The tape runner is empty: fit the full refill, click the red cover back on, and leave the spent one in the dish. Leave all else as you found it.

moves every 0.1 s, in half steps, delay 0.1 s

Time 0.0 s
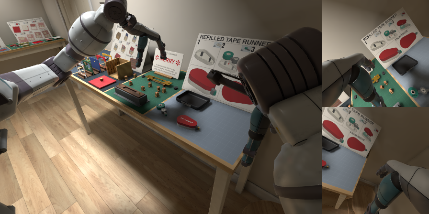C535 R555581320500600500580500561119t521486652i530630654m506630655e553582205 L483566442500600500420500440119t522514652i530370654m506370654e366573441

hold
Li499500500m500502500
Li497500500m500524498
Li495500500m500554482
Li494500499m502566454
Li495500499m503547449
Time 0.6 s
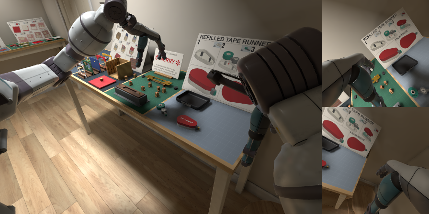C535 R555581320500600500580500561119t521486652i530630654m506630655e553582205 L483566442500600500420500440101t522514652i526371653m506413644e366573441

Lm502519464
Lm501505486
Lm500502492
Lm500500494
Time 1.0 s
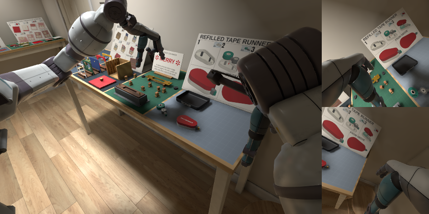C535 R555581320500600500580500561119t521486652i530630654m506630655e553582205 L483566442500600500420500440082t522514652i522376654m508446597e366573441

hold
Ri498500500m500485500
Ri495500500m500452488
Ri493500499m502432459
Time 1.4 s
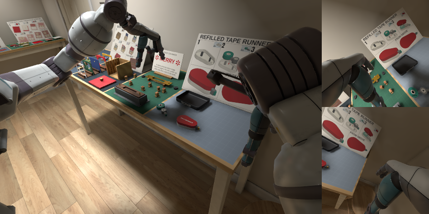C535 R555581320500600500580500561118t521486652i529630654m506620654e553582205 L483566442500600500420500440083t522514652i522376654m508445593e366573441

Ri494500499m503446442
Rm503475455
Rm501494479
Rm500499494
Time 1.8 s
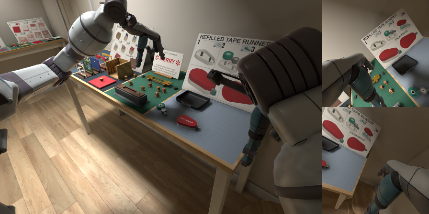C535 R555581320500600500580500560085t521486652i522629653m509555596e553582205 L483566442500600500420500440083t522514652i522376654m508445593e366573441

hold
hold
R494504515501498502500t500503501i500490502 L505508489497498497500t500498501i499503500
R485508531505498504500t500506501i500487502 L512520474493496496500t500494501i499507500
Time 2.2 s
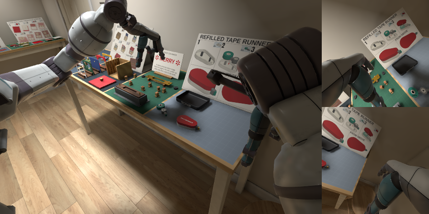C535 R554581321500600500579500561083t521487652i522627653m508554593e553582206 L484566441501600499420500440082t522514652i522378655m508445593e366574441

R471516554510494507500t500509501i500486501 L520536452488494492500t500491501i500508499
R461522574515492513500t500510500i500489500 L528548435485492487500t500489501i500507499
R456526587518490516500t500510500i500490500 L533556424484490485500t500489501i500507500
R455526589520490516500t500510500i500490500 L534558420482488484500i500509500
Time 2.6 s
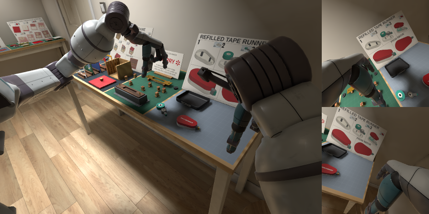C535 R545586339490599511575501566060t522501653i522608654m508554593e553589216 L490577426511599488425500434061t522499654i521389655m508445593e367581439

R453528588520490516500t500510500i500489500e487556557 L533558418480490484500t500496499i500511500
R453530588520488516500t500511500i500494500e483558558 L535558418482490482500t500494499i500510499
R453532588520488518500t500511500i500495500e480558554 L534558420482490482500t500491500i500504500
R455532589520490518500t500511500i500495500 L532558420482490482500t500490500i500502500
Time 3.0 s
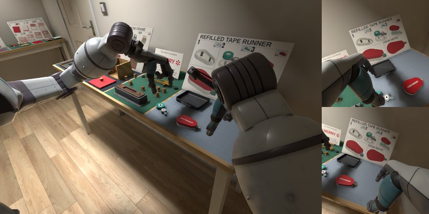C535 R535591356477595521570501571044t522512653i522600654m508554593e551600229 L497588410523595478429500429049t522492653i522400654m508445593e370593435

R458538586518490518500t500503500i500495500m500500499 L531558422482490482500t499500500e507558475
R460540578516490515500t500512499i501484498m500500497 L530554426484490483500t500494500i501510500m500500499
R470534560515494513500t500501500i499500500m500499500 L523540442489492486500t500500499i500501500m500501500
R480522538510496509500i500502500m500500501 L515526463492494491500t500496500m500500501
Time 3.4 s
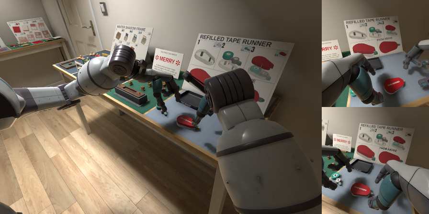C535 R526599374464588530565501576031t522521653i522591654m508554592e546610239 L505600393536588470435500424041t522487653i522404655m508446592e372605430

R491512516t500498501i499507501 L508512481t500497500i500499500m500500501
R497504503504500501500 L502504494499500498500i500498500
Rt500501500
hold
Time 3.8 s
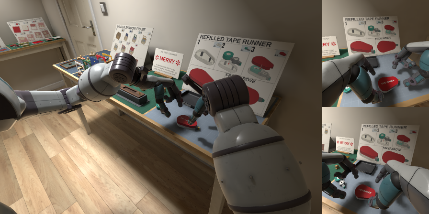C535 R525599375463587531564500577034t522520653i521595655m508554593e545612239 L505600392537587469435500424040t522484653i522401655m508446593e372607428

R499502502 L502502501
R491512510 L512510495
R480522517 L523518486
R473534521 L531528480
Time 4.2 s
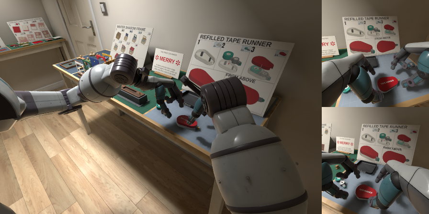C535 R522603377463587531564500577034t522520653i521595655m508554593e544614240 L508603390537587469435500424040t522484653i522401655m508446593e375609427

R470540523500502500500 L533536479
R478540518e480526513 L524536482
R488534511e482522503 L513534491
R494526505 L505524497
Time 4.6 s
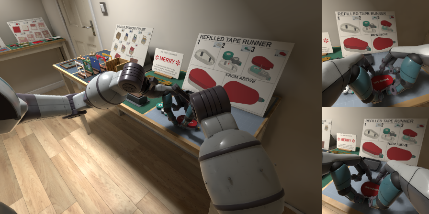C535 R519610381463587532565500576034t522520653i521595655m508554593e540619243 L513610387537587469435500424040t522484653i522401655m508446593e379614424

R496520501 L501518498
L501510498
hold
hold
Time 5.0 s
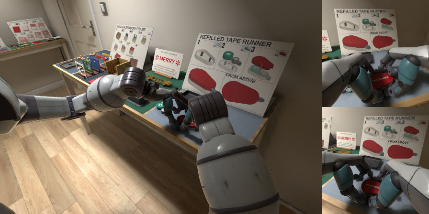C535 R518612381463587532565500576034t522520653i521595655m508554593e539620242 L513612387537587469435500424040t522484653i522401655m508446593e378615424

R502496501 L502500501
R501492502500498500500t500502500i500498500 L502498499
Rt500505500i501495500 L502498499500502500500
hold
R500498500t499504500i500495500
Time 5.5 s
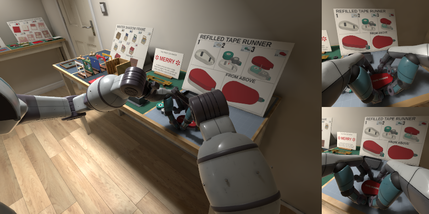C535 R518611381463587531564500577029t522523653i522592655m508554593e540619242 L513612387537587468435500424040t522484653i522401655m508446593e378615424

Rt499504500i500495500
Rt500504500i500495500
Rt501504499i501495499
Rt501515497i502485497m500500497
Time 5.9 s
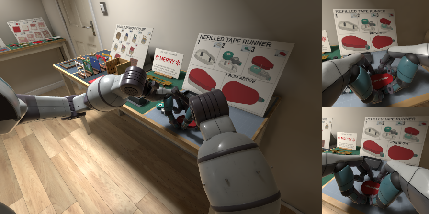C535 R518611381463587531564500577025t521526653i522589655m508554593e540619242 L513612387537587468435500424040t522484653i522401655m508446593e378615424

Rt502525494i504475493m500499496
Rt502528492i504472492m500500496
Rt503530492i505471491m500500496
R500494500t503529492m500500496
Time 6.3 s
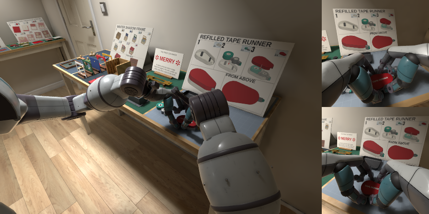C535 R518611381463587531564500577022t521528653i522587654m509554588e540619242 L513612387537587468435500424040t522484653i522401655m508446593e378615424

R500488500m500500496 Lt500499500i500502500
R500488500m500500496 Lt500495500i500505500
hold
Rm500500496 Lt500496500i500505500
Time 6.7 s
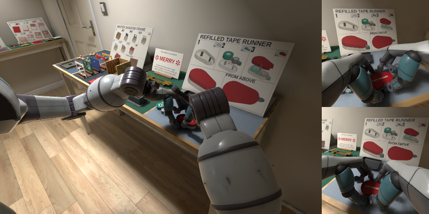C535 R518609381463587531564500577022t521528653i524587655m509554583e540618243 L513612387537587468435500424036t522481653i522404655m508446593e378615424

Lt500501500i500505500
Li500505500
Rt504529492m500501498 Li501505500
Lt500494499i500505499m500500499
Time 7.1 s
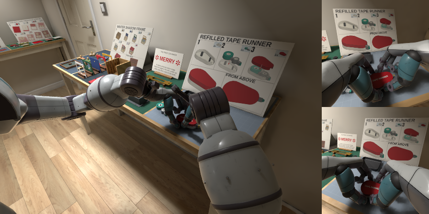C535 R518609381463587531564500577022t521528653i524587655m509554580e540618243 L513612387537587468435500424034t522481654i522409655m508446593e378615424

Lt501482497i502515497m500500496
Lt502472494i504525493
Lt502471494i504528493m500500496
R500496500 Lt502470493i504529492m500500496
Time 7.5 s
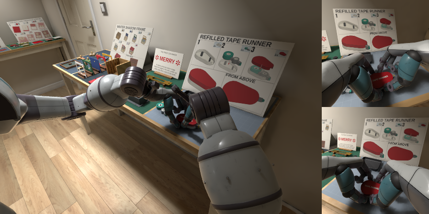C535 R518609381463587531564500577023t521528653i524587655m509555579e540618243 L513612387537587468435500424030t522478653i523410654m508445589e378615424

R500492500 Lm500500496
R500488500 Lm500500496
R500486500 Lm500500496
R502486499
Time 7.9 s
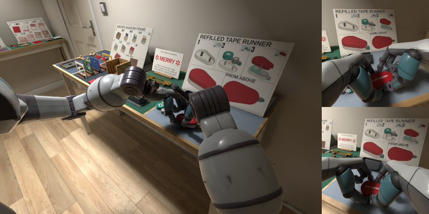C535 R518608381463587531564500577023t521528653i524587655m509555579e541617244 L513611387537587468435500424029t522478653i522411654m508445584e378615424

R505488497 Lm500500496
R502494499
Rt505529492i503471491
Lm500499498
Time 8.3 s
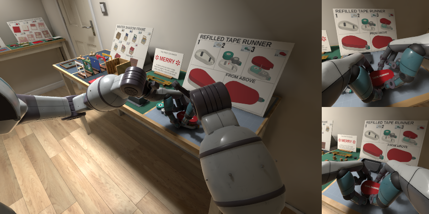C535 R519606381463587531564500577023t522528653i523587655m509555579e542616244 L513612387537587468435500424029t522478653i522411654m508445580e378615424

hold
R502500499
R511498491
R522496482
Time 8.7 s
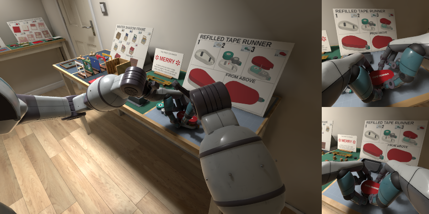C535 R519606381463587531564500577023t523528653i522587654m509555579e542616243 L513612387537587468435500424030t522478653i522411654m508444578e378615424

R531494472
R539494466e506492464 Lt501478496i503522495
R547488460e507490456 Lt500492499i501508499
R558484452e510482447 Lt500501500i500499500
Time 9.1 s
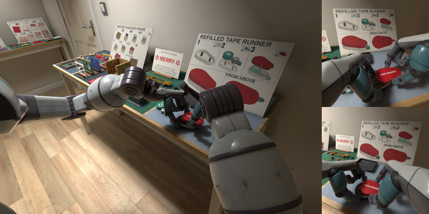C535 R528604373463587531564500577023t523528653i522587654m509555579e543614235 L513612387537587468435500424031t522478653i522410654m508444578e378615424

R561482447e511476443
R561482447e508476444
R550484458 Lt500501500i500500499
R533490472 Lt500502500i500498500
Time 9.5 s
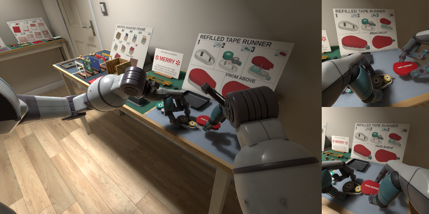C535 R540600363463587531564500577023t523528653i522587654m509555579e545609223 L513612387537587468435500424034t521480653i522408654m508444578e378615424

R517496486t502529492 Lt500506500i499493500m500501504
Lt500504500i499493501m500502508
Lt500501500i500495500m500502509
L498494499m500500509
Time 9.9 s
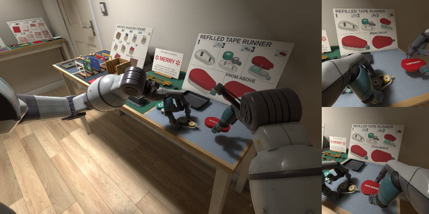C535 R542600361463587531564500577023t523528653i522587654m509555579e545608222 L513612387537587468435500424040t521485653i521402655m508446584e378615424

L498478501m500499506
L494462505m500499504e511480514
L494460505e510478515
L496466505m500500501e509482511
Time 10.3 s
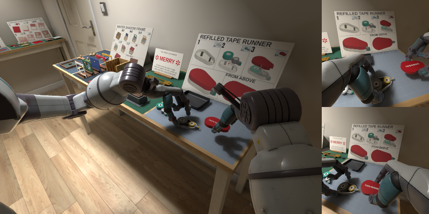C535 R542600361463587531564500577023t523528653i522587654m509555579e545609222 L512606387537587468435500424040t521484653i521401654m508446592e380612426

L497480503m500500501
L499492502
Rt501529492
hold
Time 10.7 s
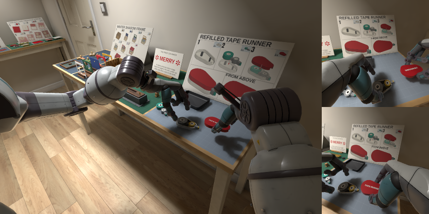C535 R542600361463587531564500577023t523528653i522587654m509555579e545609222 L512603388537587468435500424040t521484653i521401654m508446593e381611427

hold
Lt500503501i500496501
Lt500512502i500486502
Lt500522501i500477500
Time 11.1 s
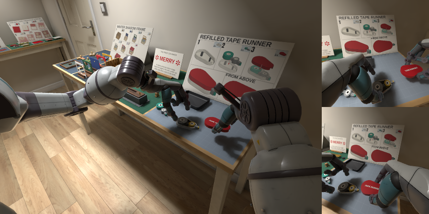C535 R542600361463587531564500577023t522528653i522587654m509555579e545609222 L512603388537587468435500424044t521486654i521398655m508446593e381611427

Lt500525498i500477497
Lt500517497i500485497
hold
Lt500503499
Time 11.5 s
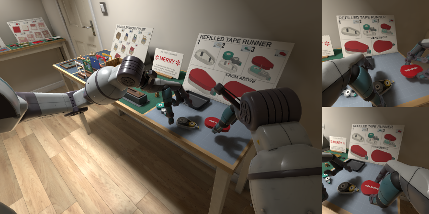C535 R542600361463587531564500577023t522528653i522587654m509555579e545609222 L512603388537587468435500424083t521512652i521371653m508446593e381611427

hold
hold
L500500500503500503500t500493501i500509502
L500500500508500509500t500490501i500512502
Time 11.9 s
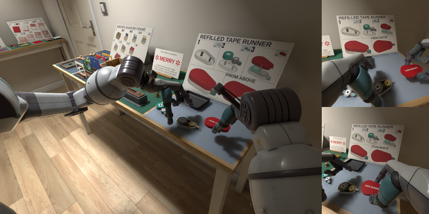C535 R542600361463587531564500577023t522528653i522587654m509555579e545609222 L512603388537588468435500424085t521513652i521371653m508446593e381610427

L500498500511500512500t500488501i500513501
L500498500511500514500t500489500i500511500
L499498502513500514500t500489500i500510500
L499498502513500514500t500489500i500510498
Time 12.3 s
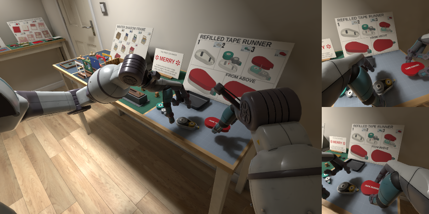C535 R542600361463587531564500577023t522528653i522587654m509555579e545608222 L512603388529592475435500424061t521498653i521388655m508446593e388607428

L500500500513500514500t500491499i500511493
L500498500512500516500t501490493i502510487
L500498500512500516500t502489485i503509484
L500500500513500514500t502490482i501503492
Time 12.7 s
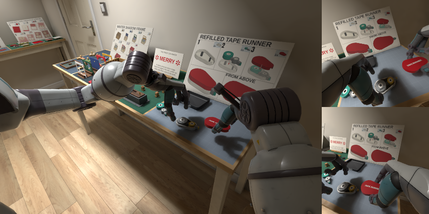C535 R542600361463587531564500577023t522528653i522587654m509555579e545608222 L511603389517597485435500424036t523482646i523405641m508446593e396604429

L500500500513500514500t501496490i501503494
L499498502513500514500t501496494i501503497
L500498500513500514500t500496499i500504499m500500499e533468510
L500498500513500514500t500500499i500500499m500500501e530460513
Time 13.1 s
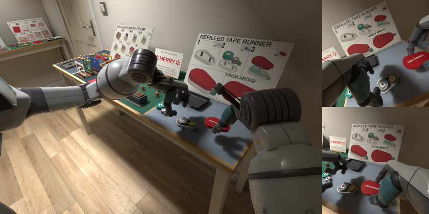C535 R542600361463587531564500577023t522528653i522587654m509555579e545609222 L510603389508600494435500424027t524475634i525409635m508446593e402600430

L500498500511500514500t499501501i500502499m500500501e526462512
L500500500507500511500t500495499i501507497m500500498e521468508
L500500500505500506500t500500499i500500501m500500499
Lt501499499i500500501
